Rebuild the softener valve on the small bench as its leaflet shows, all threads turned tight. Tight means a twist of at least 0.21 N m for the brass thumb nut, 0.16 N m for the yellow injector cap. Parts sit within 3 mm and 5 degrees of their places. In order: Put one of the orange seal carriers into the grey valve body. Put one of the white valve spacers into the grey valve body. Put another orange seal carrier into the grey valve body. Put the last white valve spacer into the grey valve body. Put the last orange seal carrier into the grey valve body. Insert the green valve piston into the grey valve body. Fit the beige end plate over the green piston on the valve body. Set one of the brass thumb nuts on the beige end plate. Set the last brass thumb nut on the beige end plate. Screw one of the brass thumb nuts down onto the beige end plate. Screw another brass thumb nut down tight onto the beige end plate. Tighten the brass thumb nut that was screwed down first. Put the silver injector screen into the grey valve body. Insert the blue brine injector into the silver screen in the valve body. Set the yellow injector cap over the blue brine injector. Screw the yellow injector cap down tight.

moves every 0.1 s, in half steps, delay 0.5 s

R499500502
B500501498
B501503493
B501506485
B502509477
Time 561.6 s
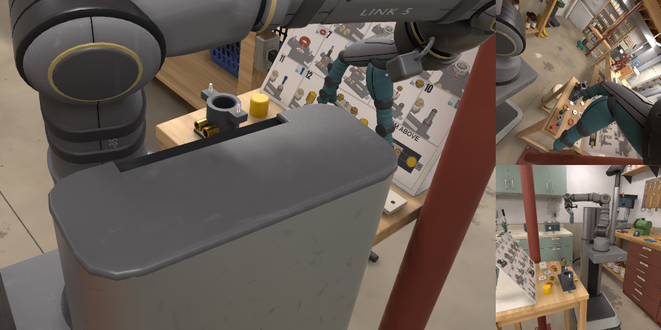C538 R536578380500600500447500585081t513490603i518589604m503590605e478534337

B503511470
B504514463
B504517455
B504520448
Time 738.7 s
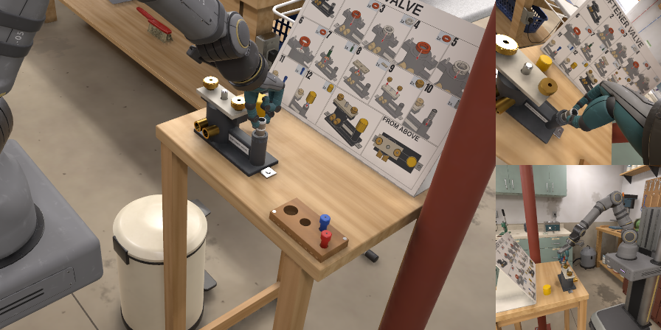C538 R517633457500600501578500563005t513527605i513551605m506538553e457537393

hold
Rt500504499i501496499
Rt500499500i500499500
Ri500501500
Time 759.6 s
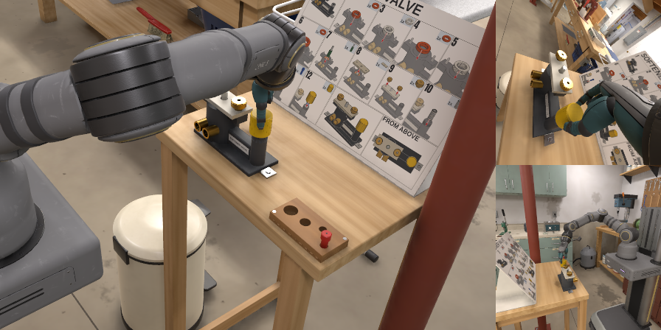C538 R517630457500600500510500600021t511516605i513561605m505538552e480564365

R498504499498588499500t504514497
R500500500501586498500e399416629
R503496499503562499500
R503496499503534499500
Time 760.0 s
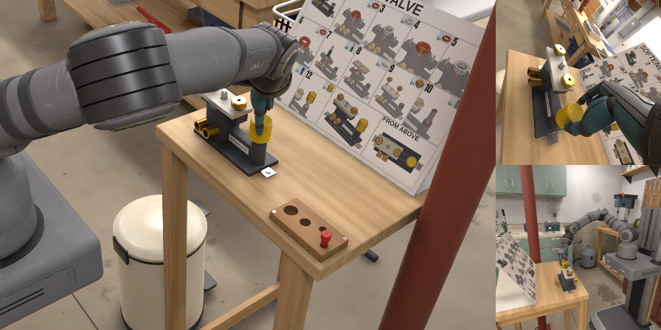C538 R517632457500600500529500596021t511516604i513561605m505538552e474554370

Rt506513498
R500498500
hold
Rt502510498i501489498
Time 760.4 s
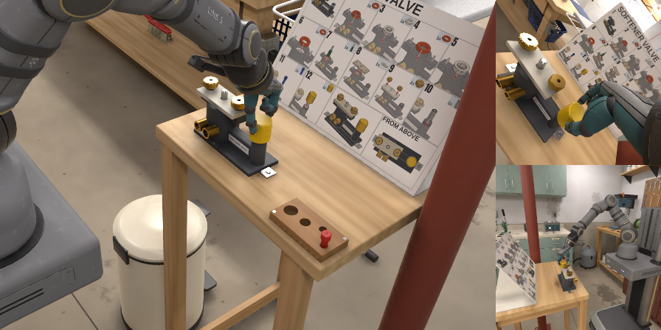C538 R517632457500600499567501574020t510517604i513562605m505538552e462540386

Rt500503499i500496499
Rt500499500i500501500
Rt500499500i500501500
Rt500498500i500501500
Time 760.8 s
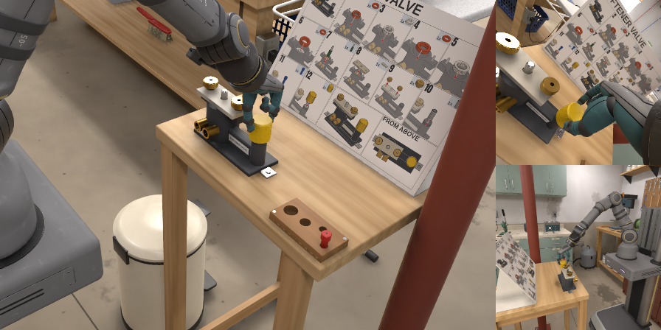C538 R517632457500600500577500564021t512517604i513561605m505538552e458538391

Rt500498500i500502500
Rt501495500i501505500m500500502
Rt501495500i501505500m500499505
Ri500504500
Rm500500505
Rm500500505
Rm500500505
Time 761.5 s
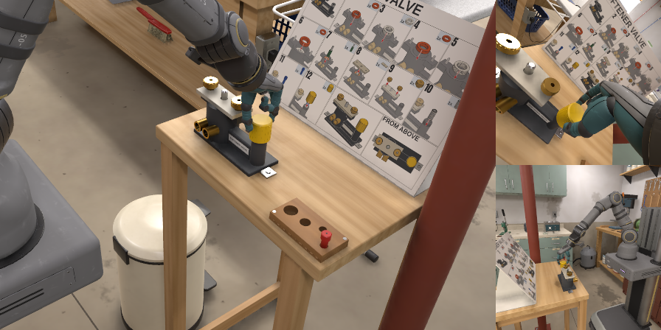C538 R517632457500600500577500564026t512513604i513566605m505538553e457538391

R503500499
R509500489
R518500477
R525498461
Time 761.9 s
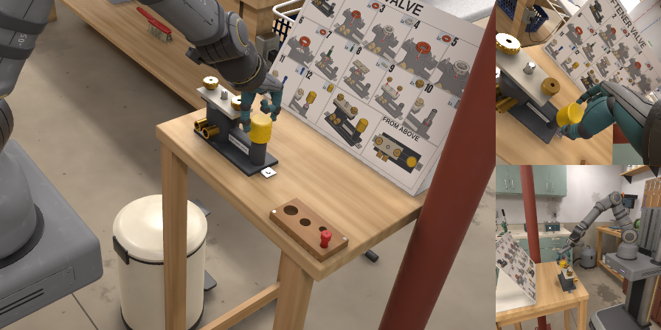C538 R517632457500600500577500564031t513510604i513569605m505537559e457538391

R527498451
R512496451
R496494462
R490494478
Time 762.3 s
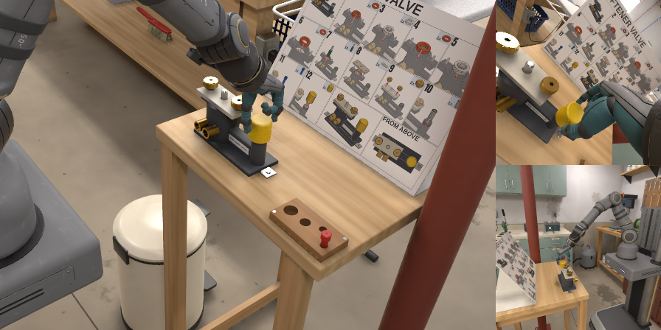C538 R518632456500600500577500564031t513509604i513569605m505537562e457538391

R491498490
hold
hold
hold
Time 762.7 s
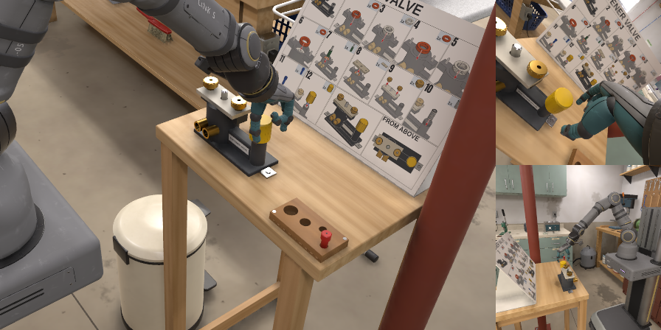C538 R521631448500600500577500564031t513509604i513569605m505537562e458538385

hold
Rt513507501i500508499m500500504
Rt535524495i503526495m499509527
Rt544543482i505539486m498545543
Rt531556467i507536482m499582524
Rt498559461i507525482m500581495
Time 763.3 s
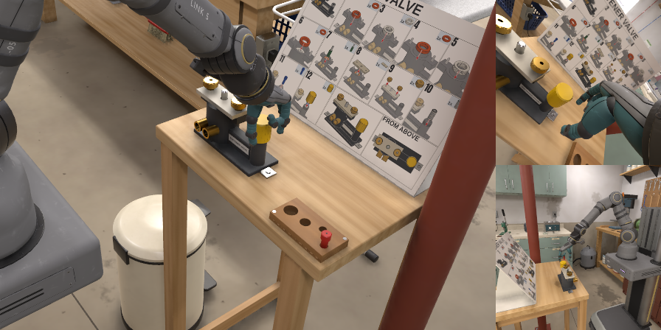C538 R520631447500600500577500564031t513509604i513569605m505537562e456537384

Rt487540473
Rt487519487i502503497m500510493
Rt495501500i498494506m500495504
Rt498488508i493468521m499464516
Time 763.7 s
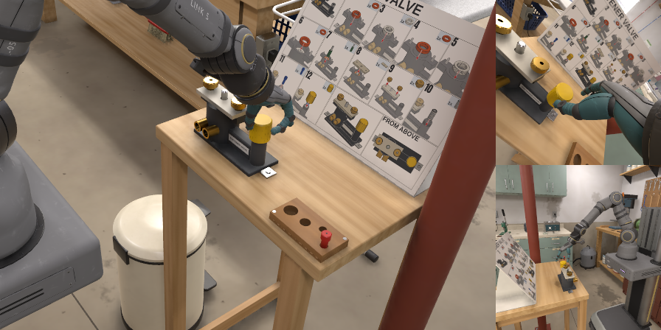C538 R520631447500600500577500564033t559547590i517607594m503579607e456537384

Rt492476511i493440522m500428500
Rt482466507i496435512m502424470
Rt475464497i499456502m502452459
Rt480473495i501479497m502485472
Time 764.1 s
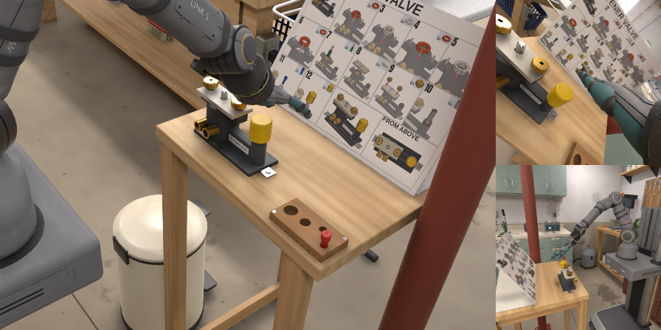C538 R520631447500600500577500564021t549586563i521616586m504621593e456537384

Rt488486495i500494499m500497490
Rt494493499i500498499m500499495
R497500503t497497498i500496499
R472500521
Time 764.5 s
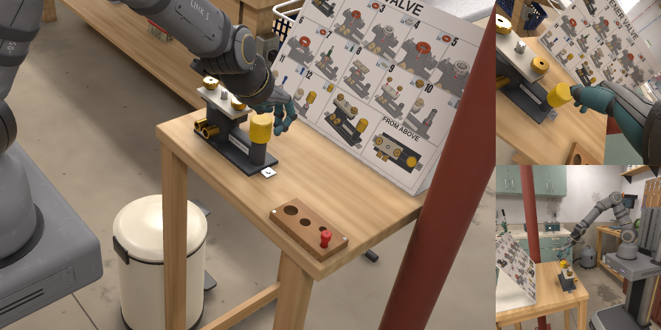C538 R520631447500600500577500564000t531554573i514550607m505539575e456537384

R448498541t499499499i500497499
R448498556
R469498559
R499500556i500499500
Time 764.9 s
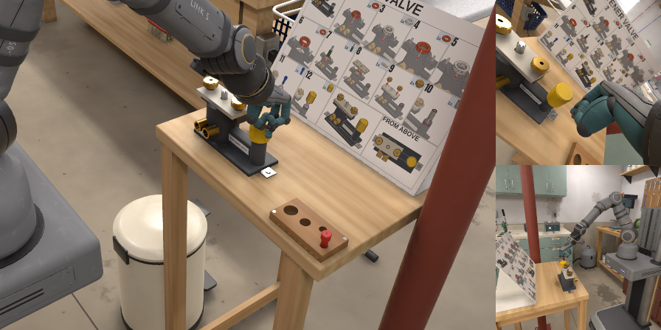C538 R519631447500600500577500564000t519538569i514543605m505536563e456537384

R519502547
R534502532i500502501
R543500516i499504502
R546500498
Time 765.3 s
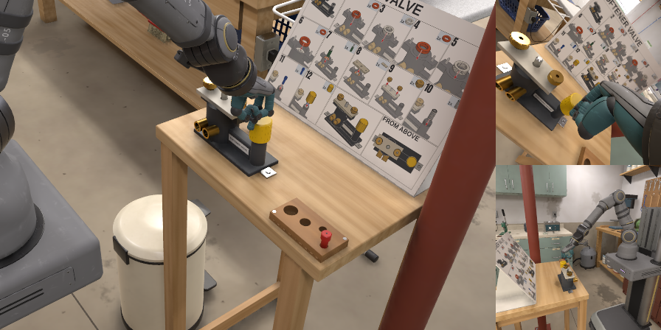C538 R512631455500600500577500564000t518537567i515538604m505536562e452535391

R546500482i499505502
R537500468i499504501
R525502456i499503501
R509500452
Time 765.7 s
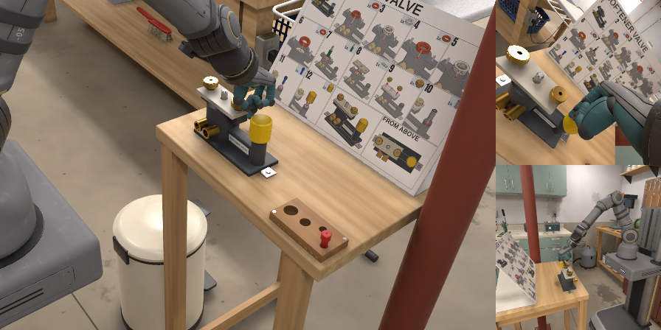C538 R515631462500600500577500564000t518537567i515536603m505536562e457538394

R495500450i500499500
R477500456
R463500465
R451500488i500497499
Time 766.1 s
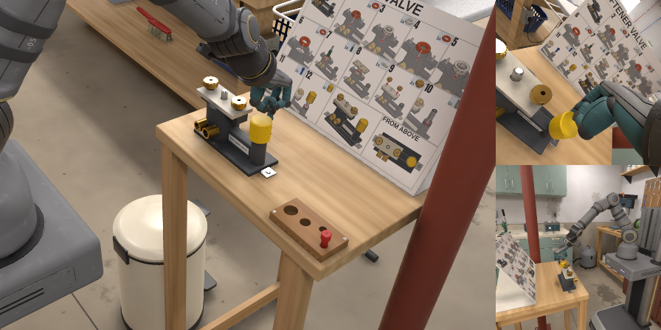C538 R521631459500600500577500564000t518537567i514543605m505536562e460540392

R447500513500500500500i501496499
R459500537
R476500553i500497499
R501500555i500499500
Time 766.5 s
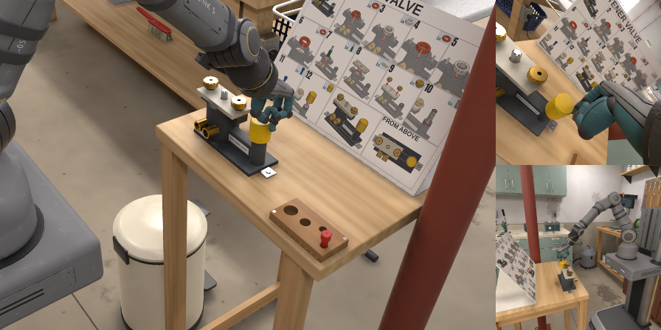C538 R519631451500600500577500563000t518537567i514545606m505536562e457537388

R519500547i500501500
R534500532i500502501
R543500516i499504501
R546500498i499505502
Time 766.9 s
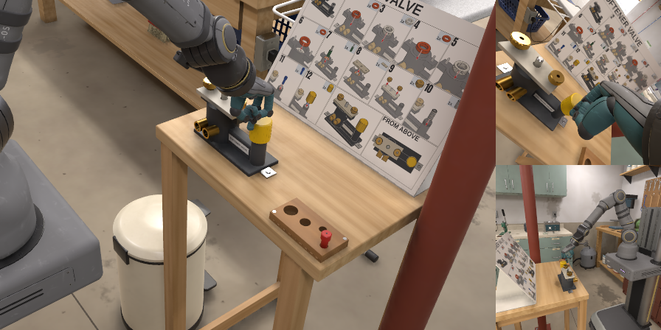C538 R512631455500600500577500563000t518537567i515538604m505536562e452535392

R546500482
R537502468
R526502459i499501500
R508500454i500498499
